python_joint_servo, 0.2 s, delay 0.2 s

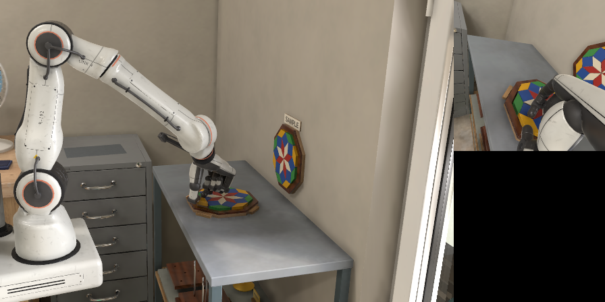R joints 13 1 127 39 53 -96, 510 48 30, -11 16 -98, 81 59 1, 8, tips 24 44 155, 26 84 157, 9 64 89, -14 60 80, -31 59 73. Torso joints 413. Base. Camera -21 -1311 618, 39 87 -28, 92 -40 3
arm.servo_j([0.228, 0.019, 2.225, 0.673, 0.917, -1.672])
arm.gripper.move(0.008)
arm.move_thumb(0.024, 0.044, 0.155)
arm.move_index(0.026, 0.084, 0.157)
arm.move_middle(0.009, 0.064, 0.089)
arm.move_ring(-0.014, 0.060, 0.080)
arm.move_little(-0.031, 0.059, 0.073)
torso.move(0.413)
base.move(0.000, 0.000, 0.000)

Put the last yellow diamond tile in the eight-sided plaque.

arm.servo_j([0.225, 0.040, 2.220, 0.692, 0.903, -1.685])
arm.gripper.move(0.000)
arm.move_thumb(0.025, 0.050, 0.153)
arm.move_index(0.026, 0.079, 0.154)
arm.move_little(-0.030, 0.059, 0.073)
